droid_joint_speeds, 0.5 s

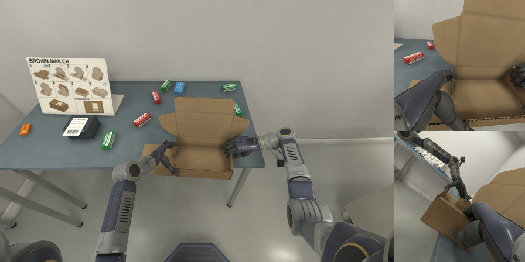R joints 29 36 -24 46 80 -95 -104, 504 -148 44, 2 51 -86, 2 86 51, 9, tips 15 35 123, 21 60 124, 4 58 125, -13 59 122, -27 68 109. L joints 6 -2 -5 98 34 -53 11, 481 86 62, 11 -66 -75, -99 -15 -1, 96, tips 15 26 116, 25 -117 117, 2 -121 117, -12 -120 114, -28 -116 93. Torso joints 633. Base. Head 0 50. Camera 109 -1 690, 64 0 -77, 0 -100 0

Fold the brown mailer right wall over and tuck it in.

[0.00, 0.00, 0.00, 0.02, 0.00, -0.01, 0.02, 0.69, -0.002, -0.023, 0.002, -0.001, 0.025, 0.002, 0.000, 0.024, 0.000, -0.001, 0.020, 0.001, 0.000, 0.005, 0.000, 0.00, 0.00, 0.00, 0.00, 0.00, 0.00, 0.00, 0.01, 0.000, 0.000, 0.000, -0.008, -0.003, -0.003, 0.003, 0.005, 0.002, 0.000, 0.000, 0.000, 0.000, 0.000, 0.000, 0.001, 0.000, 0.000, 0.000, 0.00, 0.00]
